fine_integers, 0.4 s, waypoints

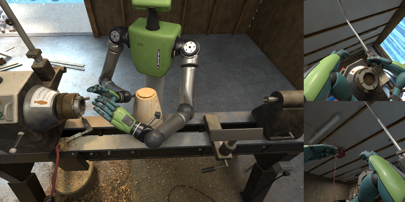R 527 -71 233, 99 6 9, -6 -38 92, 96, tips 15 -36 106, 21 129 107, 4 131 108, -13 131 104, -31 124 85. L 567 4 272, -11 -89 -44, 1 44 -90, 96, tips 15 37 106, 21 -130 107, 4 -130 108, -13 -131 104, -31 -124 85. Camera 870 317 812, -61 -24 -76, -37 93 1
52702,-7140,23312,13930,9965,15861,9600,1494,-3624,10602,2061,12949,10706,375,13062,10825,-1269,13080,10431,-3068,12401,8472,56749,415,27211,-1042,-25862,16159,9600,1494,3689,10613,2085,-12970,10682,448,-13045,10787,-1275,-13107,10422,-3069,-12403,8469

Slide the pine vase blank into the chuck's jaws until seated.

52699,-7131,23315,13931,9958,15855,9600,1505,-3587,10665,2126,12932,10726,384,12998,10828,-1263,13012,10472,-3094,12448,8385,59314,4552,29204,-1039,-25859,16153,9600,1499,3699,10609,2081,-12974,10680,449,-13057,10782,-1266,-13126,10413,-3095,-12450,8383
